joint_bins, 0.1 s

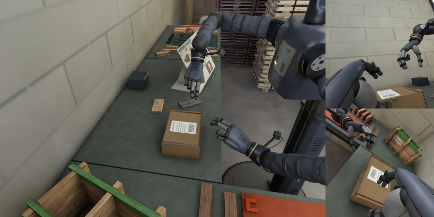R joints 93 36 -97 111 91 -47 -2, 460 -4 1001, 0 0 -100, 24 97 0, 63, tips 15 8 124, 24 85 125, 6 86 125, -10 40 66, -21 39 59. L joints 38 79 -102 123 72 60 -2, 375 193 948, 57 -73 -38, -57 -2 -82, 63, tips 15 -8 124, 24 -85 125, 6 -85 125, -10 -41 66, -21 -39 59. Torso joints 715. Base. Camera 530 873 1528, 8 -81 -58, -100 -8 -4

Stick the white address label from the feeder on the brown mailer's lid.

128 129 128 129 128 128 128 168 128 128 128 128 128 128 128 128 128 128 128 128 128 128 128 128 128 128 129 128 128 127 166 128 128 128 128 128 128 128 128 128 128 128 128 128 128 128 128 128 128 128
